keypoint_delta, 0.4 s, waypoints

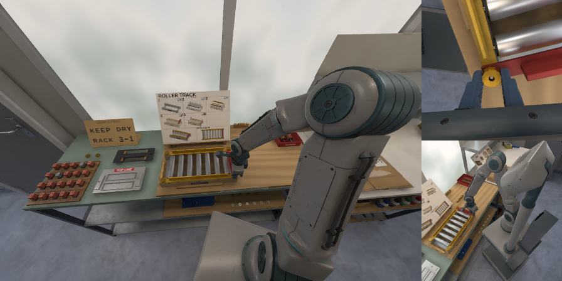R 121 639 351, 0 100 0, 9 0 100, 23. Base. Head 18 48. Camera 734, 0 74 67, 100 0 0

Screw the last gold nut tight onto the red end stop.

R500500500504500485496500515 B500500500
